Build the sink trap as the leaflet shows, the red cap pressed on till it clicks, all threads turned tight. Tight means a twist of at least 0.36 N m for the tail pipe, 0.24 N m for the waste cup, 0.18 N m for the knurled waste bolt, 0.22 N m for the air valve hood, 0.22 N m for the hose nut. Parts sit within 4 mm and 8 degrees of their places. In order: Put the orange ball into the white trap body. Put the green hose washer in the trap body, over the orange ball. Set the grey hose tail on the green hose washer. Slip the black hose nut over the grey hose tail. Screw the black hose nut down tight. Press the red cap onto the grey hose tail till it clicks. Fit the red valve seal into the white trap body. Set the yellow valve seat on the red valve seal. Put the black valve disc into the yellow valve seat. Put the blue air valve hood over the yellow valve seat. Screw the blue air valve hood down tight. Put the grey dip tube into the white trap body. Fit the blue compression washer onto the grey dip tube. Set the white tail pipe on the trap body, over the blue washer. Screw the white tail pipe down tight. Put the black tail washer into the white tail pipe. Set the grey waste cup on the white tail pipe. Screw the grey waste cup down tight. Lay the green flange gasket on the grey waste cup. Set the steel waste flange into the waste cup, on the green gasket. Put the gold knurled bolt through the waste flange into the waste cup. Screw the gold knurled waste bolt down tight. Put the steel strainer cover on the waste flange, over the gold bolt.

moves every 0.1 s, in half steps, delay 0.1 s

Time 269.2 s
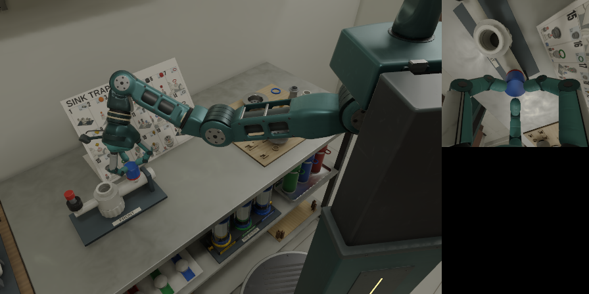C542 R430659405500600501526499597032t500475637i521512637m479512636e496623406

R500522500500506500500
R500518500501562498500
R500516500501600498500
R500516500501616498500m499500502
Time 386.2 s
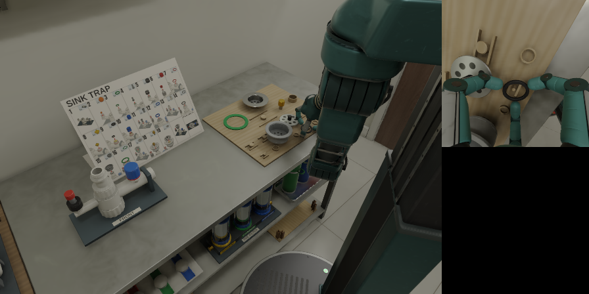C542 R579692483491598516550518415047t500468636i527516636m473516636e568653399

hold
Rt500504500i496497500m504498500
hold
Ri496497500m504498500
Rt500501500i501500500m504498500
Rt500502499i497498499m502499499
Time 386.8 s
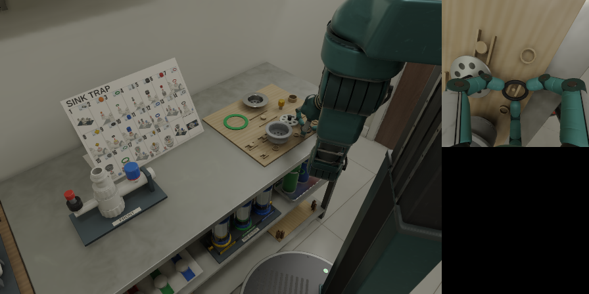C542 R579692483492598516550518416041t500471637i525514637m476514637e568653399

Rt500504498i495497497m504498498
hold
hold
R500492500m504498498
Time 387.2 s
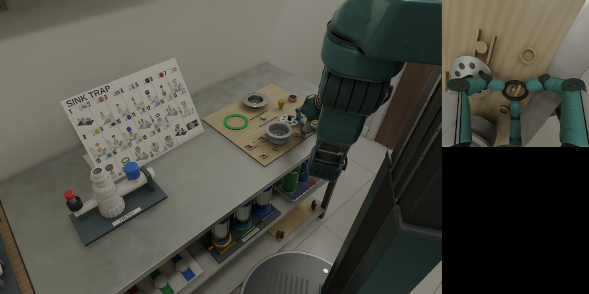C542 R579692483492598516550518416040t500472636i524514636m476514636e568653399

R500480500
R498472499
R495468496500498500500t500502499i497498499m502499498
R486458491500496500500
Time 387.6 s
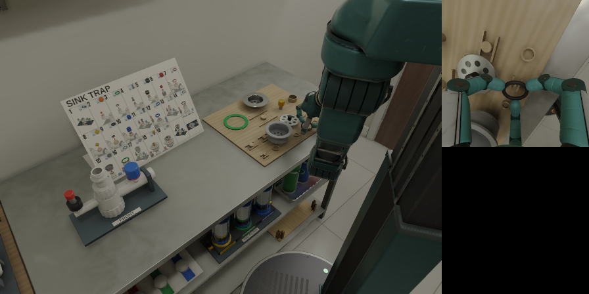C542 R578688483492598516550518416039t500472636i524514636m476514636e568652400

R472450484500494500500
R452448473500490500500
R434450463498486499500m503498499
R420456454496484499500t500503499
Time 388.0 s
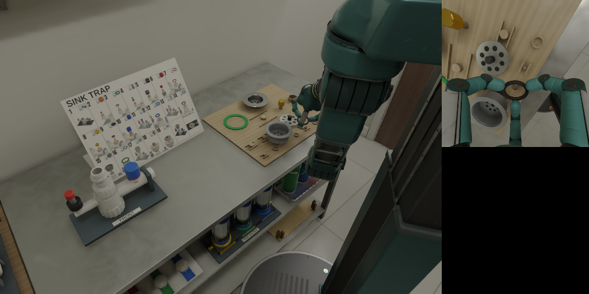C542 R571677479491598516555518419040t500472636i524514636m476514636e567653399

R412464449496480499500i496497498
R408472446497478501500
R408478446497476501500
R407482445496476499500m504498498
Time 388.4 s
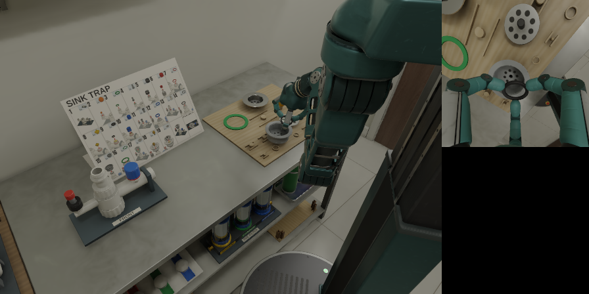C542 R552670468490599513567516427039t500472636i524514636m476514636e561654395

R407484445496474499500
R407486445496472499500
R407488445496472499500
R407490445496470499500
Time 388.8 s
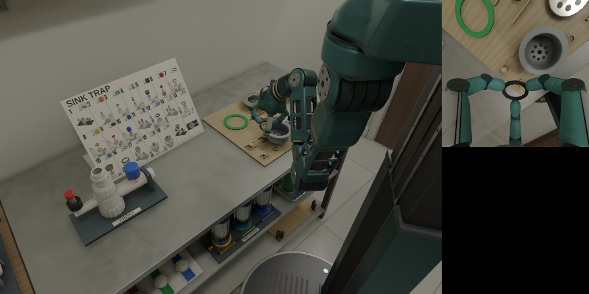C542 R532666456490599509580513442039t500472636i524514636m476514636e556656391

R407492445496470499500
R407492445499470497500
R405492443499470497500
R405492443497470497500
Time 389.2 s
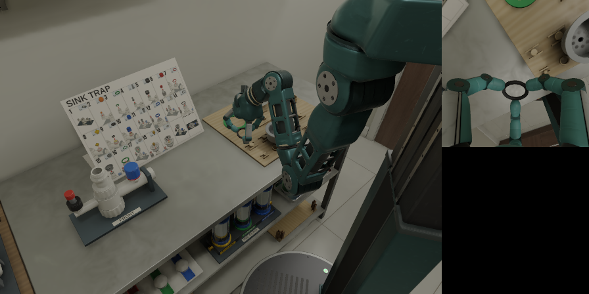C542 R512665444491599505591510461039t500472636i524514636m476514636e551656390

R407490443497470497500
R407488443498470499500
R410482442498472499500
R411470445499474497500
